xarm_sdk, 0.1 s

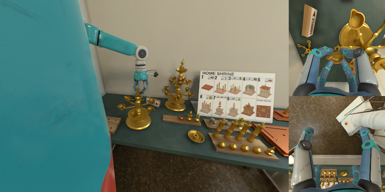R 276 -151 251, 0 0 -100, -8 100 0, 126, tips 0 -73 123, 72 0 123, 0 72 123, -72 0 123. L 374 560 168, 0 0 -100, 8 -100 0, 27, tips 0 20 123, 20 0 123, 0 -20 123, -20 0 123. Base. Head 60 28. Camera 121 79 421, 44 76 -47, 87 -50 0
right.set_servo_cartesian([275.8, -150.7, 251.2, -179.9, 0.2, -175.2])
right.set_gripper_position(850)
right.move_thumb(0.0, -72.6, 123.2)
right.move_index(72.4, 0.0, 123.3)
right.move_middle(0.0, 72.4, 123.3)
right.move_ring(-72.4, 0.0, 123.3)
left.set_servo_cartesian([373.9, 559.9, 167.8, -179.8, -0.1, 4.8])
left.set_gripper_position(183)
left.move_thumb(0.0, 20.3, 122.6)
left.move_index(20.2, 0.0, 122.9)
left.move_middle(0.0, -20.2, 122.7)
left.move_ring(-19.9, 0.0, 123.0)
base.move(0.0, 0.0, 0.0)
head.move(60.1, 28.2)

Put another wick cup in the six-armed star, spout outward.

right.set_servo_cartesian([275.6, -150.7, 251.2, -179.9, 0.1, -175.2])
left.set_servo_cartesian([373.4, 560.1, 162.4, -179.8, 0.0, 5.3])
left.set_gripper_position(84)
left.move_thumb(0.0, 12.5, 119.3)
left.move_index(7.1, 1.0, 117.0)
left.move_middle(0.0, -8.5, 117.5)
left.move_ring(-6.0, 1.0, 117.2)
base.move(0.2, 0.0, 0.0)
